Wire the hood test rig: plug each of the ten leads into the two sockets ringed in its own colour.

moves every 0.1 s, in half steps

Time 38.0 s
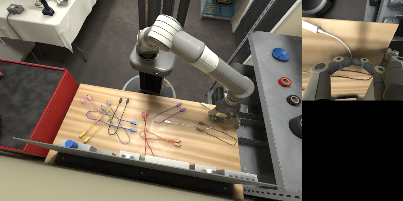C563 R601701329506598482599491485000t500488658i530597675m500505661r470595676e511591369

Rt500487499i500515491m500515497r500521487
Rt500479501i500523485m500525499r500525484
Rt500476504m500529501r500519487
Rt500485503i500515489m500518502r500511491
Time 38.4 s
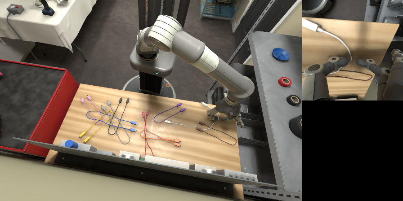C563 R601701329506598482599492485029t500472658i530618663m500525660r470621660e511592369

Rt500494501m500506501
Rr500503497
Rt500501499m500499500
Rt500501499r500505496
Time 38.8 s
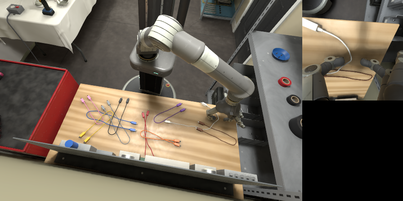C563 R601701329506598482599492485041t500466659i530624657m500531660r470621660e511592369

Rr500505496
hold
Rr500501499
Rr500501499
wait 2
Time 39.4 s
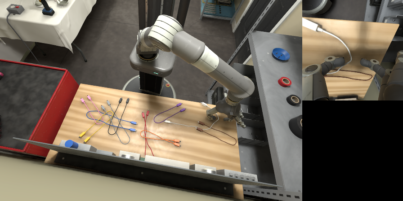C563 R601701329506598482599492485040t500467658i530624657m500531660r470624658e511591369

R497480505500506508500t500506500m500492500r500501499
R496460507498516509500m500490500
R496452514497536505500m500495500
R490456517497552503500t500503500m500495500
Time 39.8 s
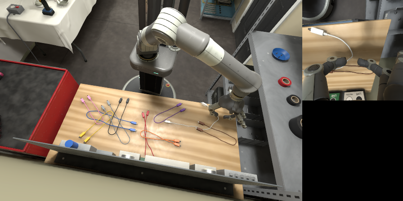C563 R599693331498598481594496466028t500472658i530625657m500523660r470623659e514588373

R492466517495558504500t500502500
R494476516495560504500t500503500
R494484516495560506500t500504499e527498513
R492488517497560505500t500501499m500498499
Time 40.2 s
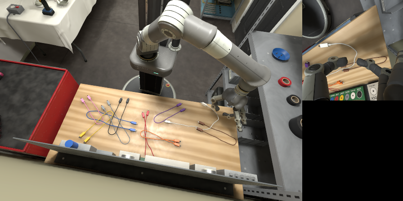C563 R598688335486597481569496428022t500475658i530625657m500521660r470623659e520585378

R492492517497560505500t500504497i500496504m500492496r500499500
R493494519496558507500t500501499i500499500m500498499r500502498
R491496519496558509500t500504498i500496503m500494497r500499500
R490498517498558507500t500501501i500502498m500504502r500503497
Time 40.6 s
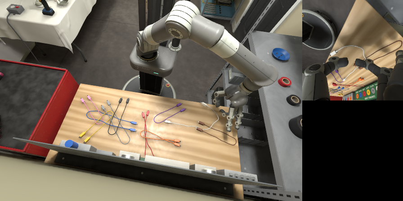C563 R596686339474596488530496405015t500477656i530621659m500516657r470619662e526586380

R490502517498558509500m500504502
R489506520501558510500r500503497
R491510519501558510500r500503497e521522486
R489514518501558512500r500503497e518524482
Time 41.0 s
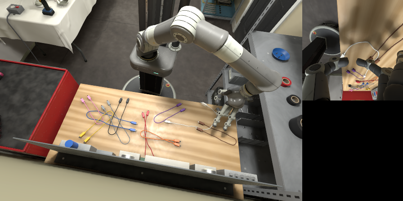C563 R593688344464593502485496401019t500477657i530624657m500520660r470616664e531590379

R487518520503558512500r500505496e516526483
R488522522505556511500e511524482
R488526516505546509500e507522481
R491526511504532507500r500505496e503518482
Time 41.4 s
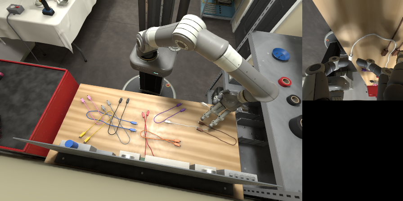C563 R591693348461590520448497414019t500477658i530624657m500520660r470621661e534595375

R496516507503518503500r500504496
hold
Rr500504496
Rr500503497
hold
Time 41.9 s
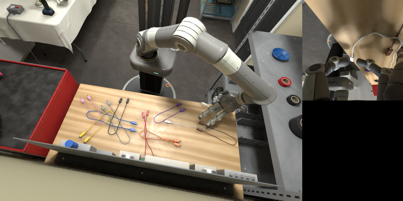C563 R590694349462590522444497417019t500477658i530624657m500520660r470620661e534596373

hold
Rr500503497
hold
Rr500503497
Rr500503497
Rr500503497
R500502500r500503497
R500510500501502502500r500503497
R498520501502502506500
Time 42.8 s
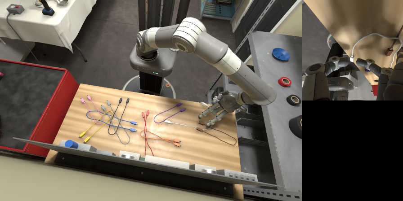C563 R590695349461589523444497417019t500477658i530624657m500520660r470616664e534597373

R496530501504502507500r500505496
R493534504504504507500
R490522507
R484510511r500505496
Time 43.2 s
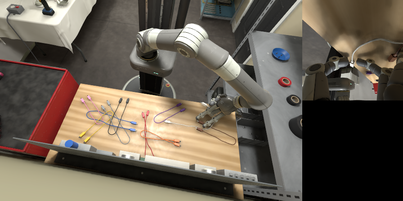C563 R589701349458587526442496418019t500477658i530625657m500520660r470620661e537601371

R484502511r500505496
R488500510
R488500510
R488500508r500502498
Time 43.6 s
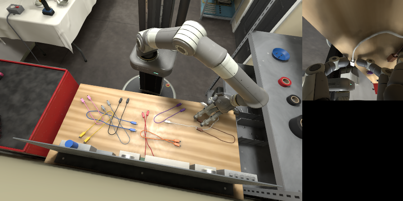C563 R586702352458587525442496418019t500477658i530625656m500520660r470623659e535598372

R493502504
R498504501
R500504500
hold
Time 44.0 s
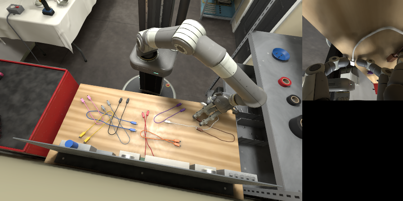C563 R585702352458587525442495418019t500477658i530626656m500520660r470623659e534598372

Ri500498502
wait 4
Ri500497502
hold
Ri500497503
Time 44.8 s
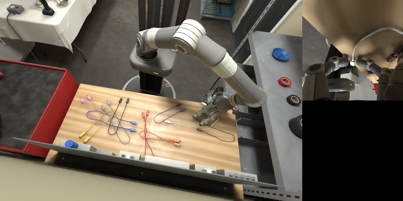C563 R585702352458587525442495418019t500477658i530625656m500520660r470623659e534598372

Ri500496504
Rt500504500i500498502m500496500r500502498
Rt500505500i500499501
Rm500495500
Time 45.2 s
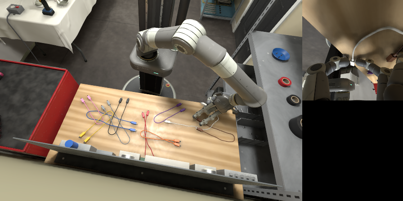C563 R585702352458587525442495418013t500480658i530625656m500517660r470622659e534598372

Rt500504500m500495500
Rt500503500i500499501m500495500
Rt500502498m500494497r500502498
Rt500510493i500495504m500481488r500499501
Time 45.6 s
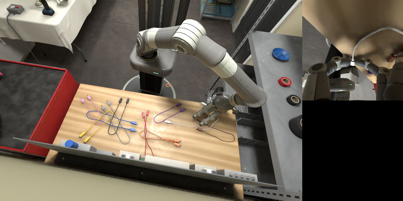C563 R585702352458587525442495418009t500482657i530626656m500515660r470622660e534598372

Rt500517488i500492507m500471478r500496504
Rt500519487m500469475r500492506
Rt500520488m500467475r500491507
Rt500520489i500493506r500492506
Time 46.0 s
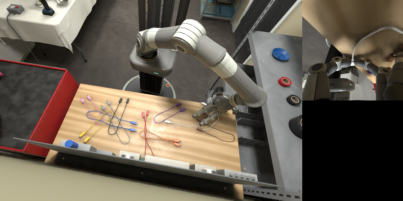C563 R585702352457587524442495418006t500484656i530624657m500514660r470614666e534597372

Ri500493506r500492505
Rr500494504
Ri500501499r500510492
Ri500503498m500466474r500517487
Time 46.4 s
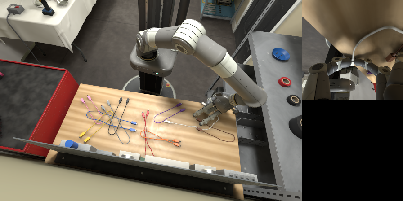C563 R585702352457587524442495418006t500485656i530625657m500514660r470612667e534597372

Ri500503497
Ri500502498r500510491
hold
Ri500499501
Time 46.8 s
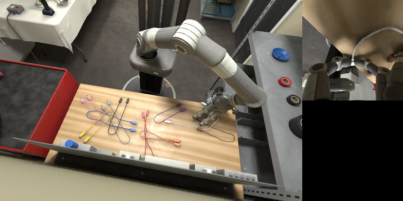C563 R585702352458587525442495418006t500485656i530627655m500514660r470625656e534598372

hold
hold
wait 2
R498478492502492499500
R497456482502480499500
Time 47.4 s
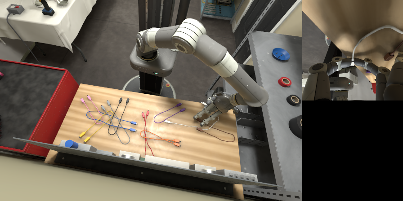C563 R585699351457587523446496416006t500485656i530625656m500514660r470626655e534597373

R496448466500462500500
R496454449500446500500
R495464441500440500500
R493472442500440500500e494490508
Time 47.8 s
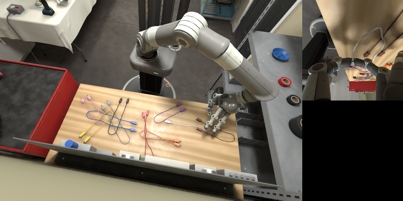C563 R584690339452587505484496401006t500485656i530625656m500514660r470626655e535594377

R493478442500438500500
R492484442500438500500
R494486443498440499500
R493486442498440499500
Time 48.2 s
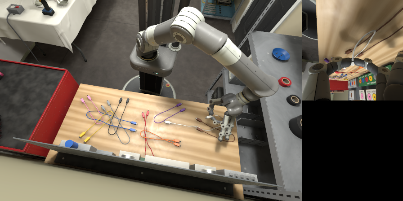C563 R582686326455588482530496405006t500485656i530625657m500514660r470626655e531590378

R493488440500438500500
R493490440500438500500
R493492440499440498500
R492490438499440498500e451484495
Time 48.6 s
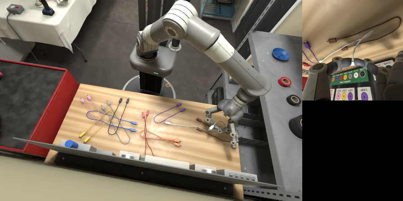C563 R581684312468588464571497429006t500485656i530625657m500514660r470626655e524586379

R493492433499440498500
R494496429499440498500
R494498421499440498500
R493504412500444500500
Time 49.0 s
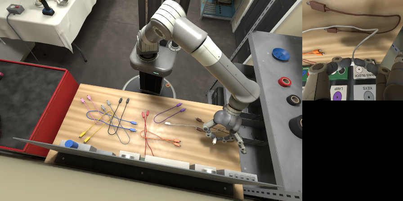C563 R580683295488588454595497469006t500485656i530625657m500514660r470626655e513585377

R493516402500456500500
R494526402498470499500
R493526417498484499500e485544454
R493520442498492499500
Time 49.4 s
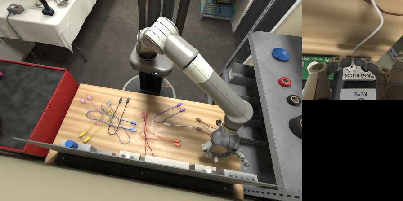C563 R579688275497588452599497489006t500485656i530625657m500514660r470626655e508593367

R495512468
hold
hold
hold
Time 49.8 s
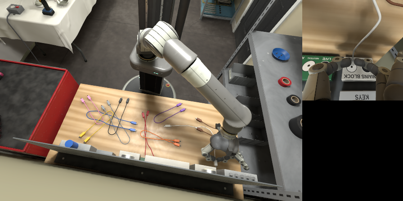C563 R579689273498587451599497489006t500485656i530625657m500514660r470626655e508595365

hold
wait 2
R500500492
R500500485498500499500
R497502484
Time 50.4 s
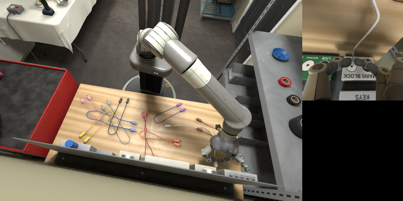C563 R579689271498587451599496489006t500485656i530625657m500514660r470626655e508596364

R496500485
R498500486
R499500488
R499500490
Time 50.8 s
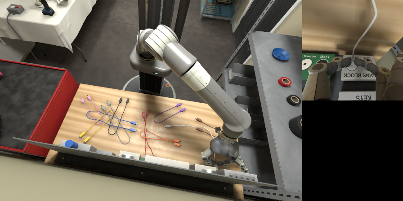C563 R579689268498587451599496489006t500485656i530625657m500514660r470626655e508597363

R497500488
R497502484
R496502480
R497502482
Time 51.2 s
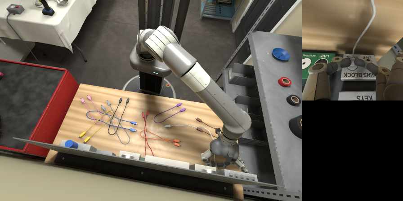C563 R578689267498587450599496489006t500485656i530625657m500514660r470626655e509598362

R497504482
R496504478
R497504474
hold
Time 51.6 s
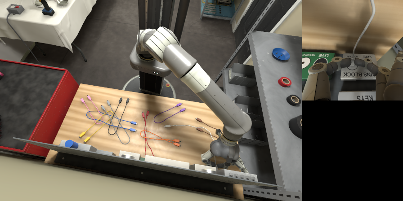C563 R578689266498587451599496489006t500484656i530625657m500514660r470626655e509599362

hold
R497504484
R498504492
R498502499
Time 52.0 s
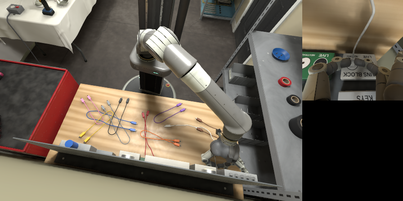C563 R578689266498587450599496489006t500484656i530625657m500514660r470626655e509598362

R499502502
R499502502
hold
hold
Rt500510495m500481489
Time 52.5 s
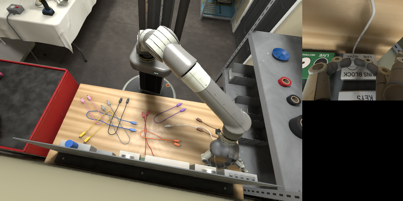C563 R578689266498587450599496489006t500485656i530625657m500514660r470626655e509598362

Rt500500499m500499500
Rt500498500m500501500
Rt500497500m500502500
Rt500496500m500503499
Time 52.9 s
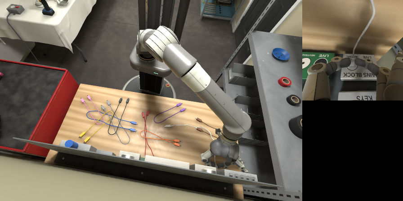C563 R578689266498587450599496489010t500483656i530625657m500516661r470626655e509598363

Rt500494500m500505499
Rt500495501m500505499r500499501
Rt500497501i500499500m500503500
R500498500
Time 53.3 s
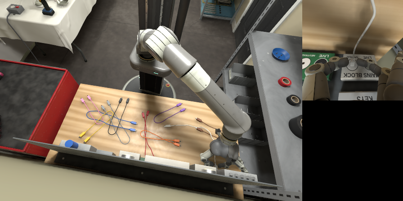C563 R578689266498587450599496489020t500478657i530625657m500521660r470626656e509598362

Rr500499501
hold
Ri500503497
Ri500503497
Ri500503497
Ri500506495
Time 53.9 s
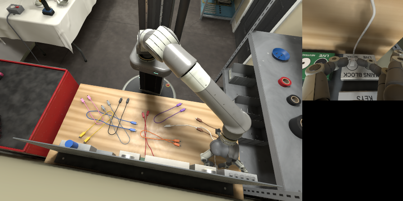C563 R578689266498587450599496489021t500477657i530618663m500521660r470625657e509598363

R499494513500502500500i500507494
R497486534500506500500
R488478558502516501500
R470478577504530501500
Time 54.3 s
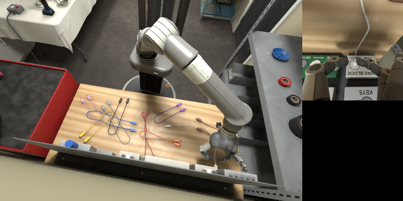C563 R576686276494587451598496480020t500477657i530624657m500521660r470625657e509593367

R454484584506544498500e493458542
R440492580508554498500
R431500572510560497500
R432504568508560498500
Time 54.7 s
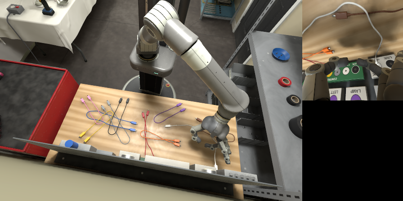C563 R562685293478590461582495443020t500477657i530625657m500521660r470625657e507584376

R431506564506562498500
R430510560504562499500
R431514555504562501500
R432516553502562501500
